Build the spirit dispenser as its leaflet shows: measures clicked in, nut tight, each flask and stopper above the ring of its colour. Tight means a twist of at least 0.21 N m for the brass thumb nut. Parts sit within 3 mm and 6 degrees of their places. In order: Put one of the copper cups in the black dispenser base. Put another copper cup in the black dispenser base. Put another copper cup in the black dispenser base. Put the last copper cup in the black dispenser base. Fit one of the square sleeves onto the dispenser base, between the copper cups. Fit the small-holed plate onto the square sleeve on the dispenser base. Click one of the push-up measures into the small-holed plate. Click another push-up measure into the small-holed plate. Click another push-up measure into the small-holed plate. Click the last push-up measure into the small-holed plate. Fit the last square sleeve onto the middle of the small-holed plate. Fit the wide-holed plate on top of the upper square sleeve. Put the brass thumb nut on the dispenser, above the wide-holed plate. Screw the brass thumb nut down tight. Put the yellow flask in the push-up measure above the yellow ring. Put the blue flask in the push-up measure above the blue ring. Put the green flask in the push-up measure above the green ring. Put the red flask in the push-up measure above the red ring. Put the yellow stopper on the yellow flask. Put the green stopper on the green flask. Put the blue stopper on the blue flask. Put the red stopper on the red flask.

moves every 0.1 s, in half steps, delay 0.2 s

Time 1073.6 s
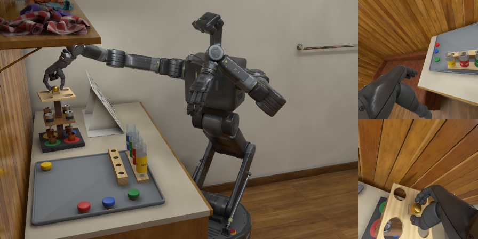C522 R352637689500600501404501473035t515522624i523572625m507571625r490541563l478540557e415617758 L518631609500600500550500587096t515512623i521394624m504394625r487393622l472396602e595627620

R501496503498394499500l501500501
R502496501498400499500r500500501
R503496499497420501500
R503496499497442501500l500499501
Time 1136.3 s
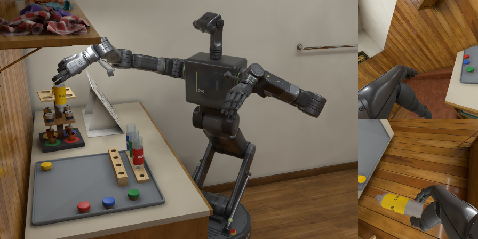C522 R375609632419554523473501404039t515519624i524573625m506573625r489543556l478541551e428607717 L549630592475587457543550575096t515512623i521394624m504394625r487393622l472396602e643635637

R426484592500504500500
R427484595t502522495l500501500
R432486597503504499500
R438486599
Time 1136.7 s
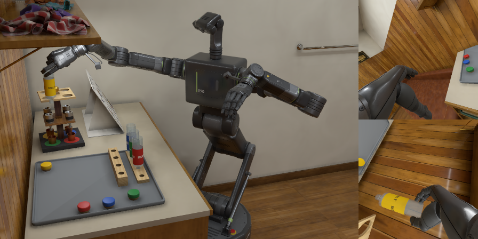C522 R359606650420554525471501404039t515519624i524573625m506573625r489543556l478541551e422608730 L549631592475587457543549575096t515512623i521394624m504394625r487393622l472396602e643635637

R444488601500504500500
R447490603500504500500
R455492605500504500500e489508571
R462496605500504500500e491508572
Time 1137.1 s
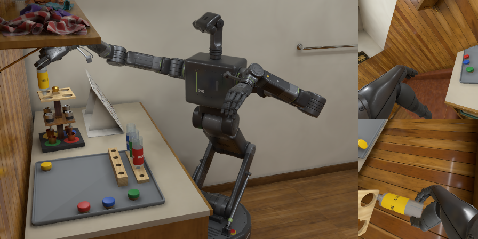C522 R346603669421554527469502405039t515519624i524573625m506573625r489543556l478542551e418610743 L549631592475587457543550575096t515512623i521394624m504394625r487393622l472396602e643635637

R474500586
R486504560500502500500
R496506532
R501504512
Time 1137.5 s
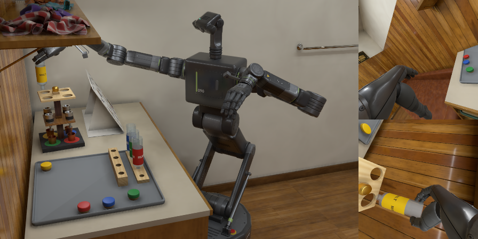C522 R338603689421554529466502406039t515519624i524573625m506573625r489543556l478542551e416612756 L549630592475587457543550575096t515512623i521394624m504394625r487393622l472396602e643635637

hold
R503498499
hold
hold
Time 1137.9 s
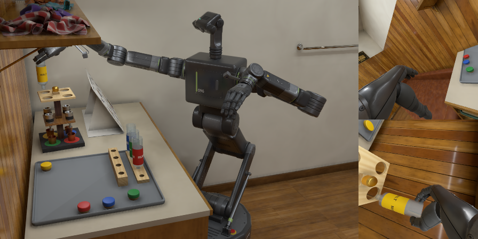C522 R337604694421554529466502406039t515519624i524573625m506573625r489543556l478542551e416613760 L549631592475587457543549575096t515512623i521394624m504394625r487393622l472396602e643635637

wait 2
R504498500
R505498498
hold
R504496500
hold
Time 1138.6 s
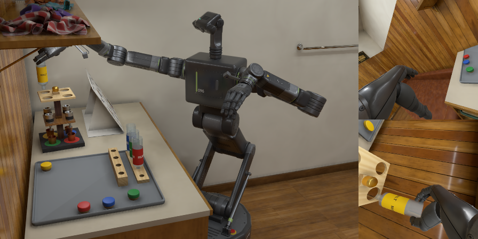C522 R337605693421554529466502406039t515519624i524573625m506573625r489543556l478542551e416613760 L549631592475587457543550575096t515512623i521394624m504394625r487393622l472396602e643635637

hold
R502500501499500497500
R503504499498500495500
R503510499
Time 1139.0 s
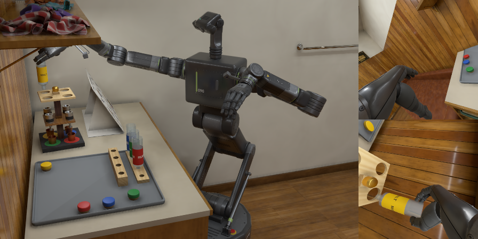C522 R337605693421554529466502406039t515519624i524573625m506573625r489543556l478542551e416613760 L549631592475587457543550575096t515512623i521394624m504394625r487393622l472396602e643635637

R503514499499500497500
R502516501499500497500
R502516501
R502518501
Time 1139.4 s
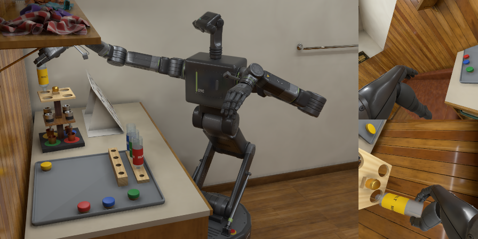C522 R337608693423557529466502406039t515519624i524573625m506573625r489543556l478542551e416614760 L549631592475587457543550575096t515512623i521394624m504394625r487393622l472396602e643635637

R504520502
R504522502
R504522502
R502526501
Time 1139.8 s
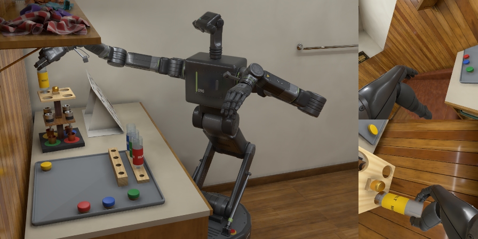C522 R337612693424558529466502406039t515519624i524573625m506573625r489543556l478542551e415616761 L549631592475587457543550575096t515512623i521394624m504394625r487393622l472396602e643635637

R501532503
R502542501
R503550504
R504548502
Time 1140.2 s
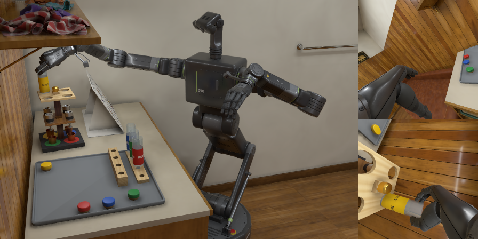C522 R337620693424558529466502406039t515519624i524573625m506573625r489543556l478542551e415619764 L549631592475587457543550575096t515512623i521394624m504394625r487393622l472396602e643635637

R504540502
R502530501
R502520501
R504518502
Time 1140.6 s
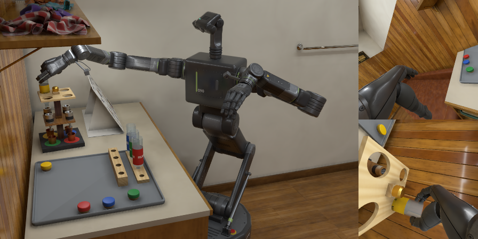C522 R337628693423558529466502406039t516519624i524573625m506573625r489543556l478542551e415622767 L549630592475587457543550575096t515512623i521394624m504394625r487393622l472396602e643635637

R504516502
R502516501
R502512501
R502506501
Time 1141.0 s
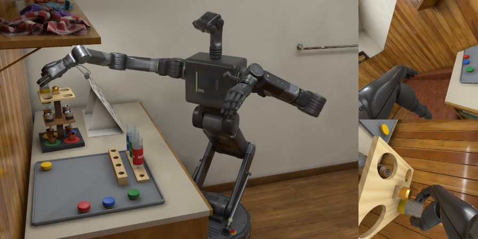C522 R337632693423558529466502406039t516519624i524573625m506573625r489543556l478542551e415623768 L549630592475587457543550575096t515512623i521394624m504394625r487393622l472396602e643635637

hold
hold
hold
Rt501517497i500492499m499491498
Rt500506499i500497499m500497499
